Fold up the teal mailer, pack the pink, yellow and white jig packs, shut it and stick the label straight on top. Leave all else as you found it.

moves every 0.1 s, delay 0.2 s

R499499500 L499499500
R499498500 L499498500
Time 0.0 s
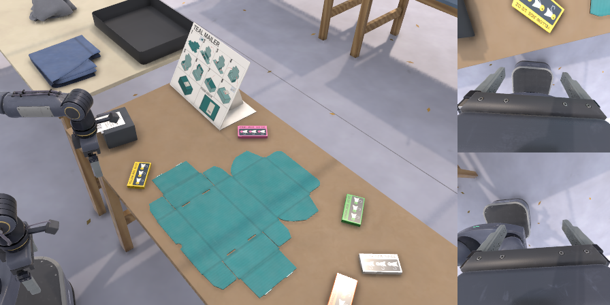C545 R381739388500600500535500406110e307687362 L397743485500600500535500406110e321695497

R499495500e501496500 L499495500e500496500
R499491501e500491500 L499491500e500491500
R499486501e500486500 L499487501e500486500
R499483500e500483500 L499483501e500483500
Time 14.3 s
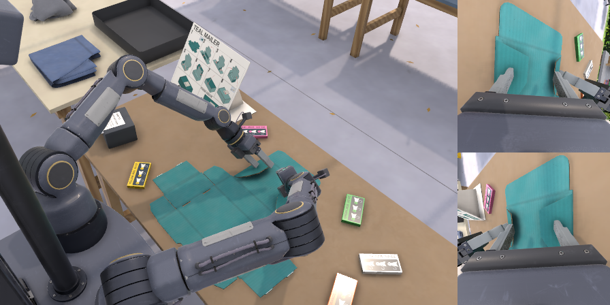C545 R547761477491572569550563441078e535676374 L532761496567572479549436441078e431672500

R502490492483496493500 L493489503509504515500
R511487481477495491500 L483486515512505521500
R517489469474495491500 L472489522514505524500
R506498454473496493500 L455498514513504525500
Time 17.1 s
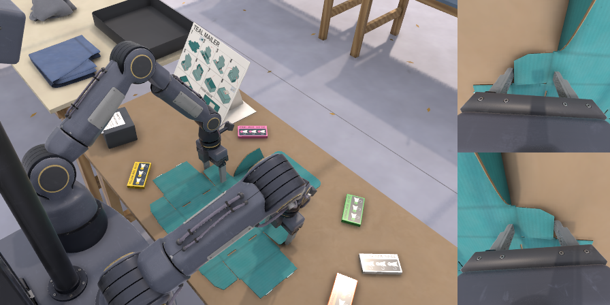C545 R538769437489599512563516424079e523652381 L491769494510599487563484424079e439649484

R473475530515500512500 L525475469485500488500
R475487529513500511500 L524487470487500489500
R476497527512500510500 L522497473488500489500
R481508521511500509500 L516508478489500491500
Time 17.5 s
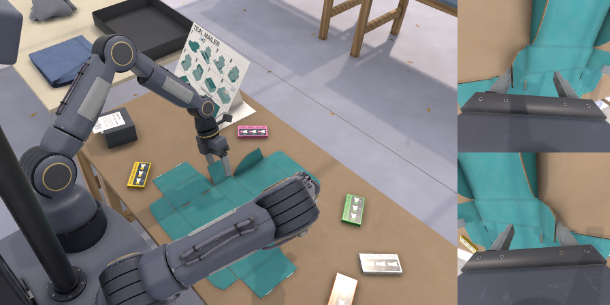C545 R532757444473591533558542430078e528652369 L497757486527591467558458430078e428648491

R485514515510500508500 L513514484490500492500
R491517509508500506500 L508517490493500494500
R495515505505500505500 L504515494495500495500
R497510501 L501510497
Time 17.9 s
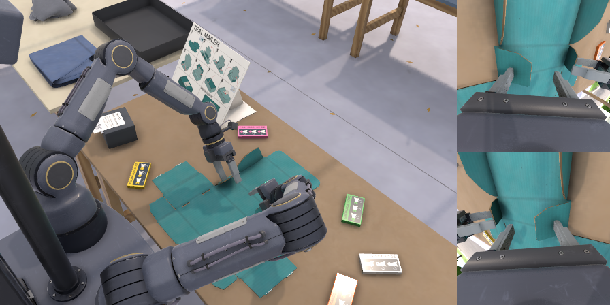C545 R524759454462581546552559438078e533662367 L505759477538580454552441438078e426657497

R498505500 L500505498
R498505500
hold
hold
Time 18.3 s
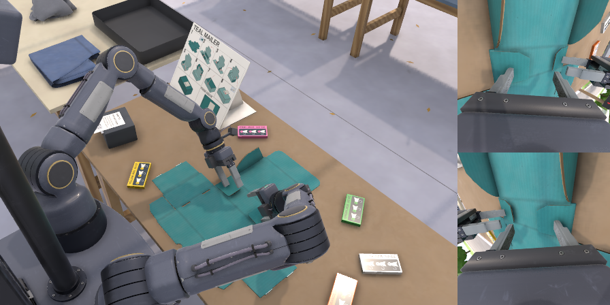C545 R523763455459577549549564441077e535668366 L506763476541577451549436441077e426663500

R500496499494499495500 L498496502506500505500
R504489497487499489500 L494489507513500511500
R513486485482500485500 L485485518518499515500
R518488471481500484500e475460519 L474488524519499516500
